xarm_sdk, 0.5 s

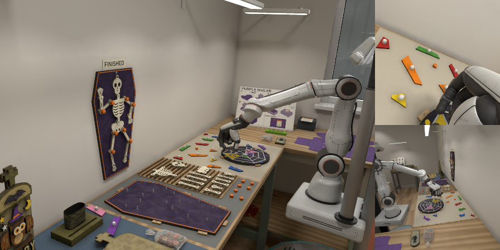R 553 79 47, -1 1 -100, 95 -31 -1, 8, tips 24 46 154, 25 88 156, 9 62 105, -14 59 92, -30 55 84. Base. Camera -127 1537 641, 52 -81 -28, -83 -56 5
arm.set_servo_cartesian([552.7, 79.4, 47.1, -179.2, -0.4, 71.8])
arm.set_gripper_position(49)
arm.move_thumb(24.3, 45.5, 154.3)
arm.move_index(25.3, 87.6, 156.2)
arm.move_middle(8.9, 61.8, 105.2)
arm.move_ring(-14.3, 58.6, 92.5)
arm.move_little(-30.0, 54.8, 84.0)
base.move(0.0, 0.0, 0.0)

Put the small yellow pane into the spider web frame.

arm.set_servo_cartesian([586.2, 135.1, 34.3, -179.8, -0.3, 53.1])
arm.set_gripper_position(48)
arm.move_thumb(24.4, 45.9, 154.4)
arm.move_index(25.0, 87.2, 156.3)
arm.move_middle(8.7, 61.7, 105.3)
arm.move_ring(-14.4, 57.6, 93.4)
arm.move_little(-29.5, 54.9, 84.5)
base.move(-0.1, 0.2, 0.0)
